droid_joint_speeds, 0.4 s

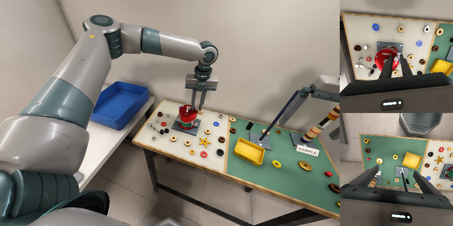R joints 101 44 -82 103 -79 103 -119, 585 -248 993, 0 0 -100, 0 100 0, 128. L joints 109 28 -110 95 106 -78 79, 633 136 903, 0 0 -100, 29 -96 0, 25. Torso joints 589. Base. Camera 131 36 1320, 66 33 -68, 44 -90 0

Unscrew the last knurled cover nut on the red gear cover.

[0.00, 0.00, 0.00, 0.00, 0.00, 0.00, 0.00, 0.00, -0.10, 0.03, 0.17, 0.01, -0.10, -0.12, -2.10, 0.80, -0.001, 0.000, 0.000, 0.000]
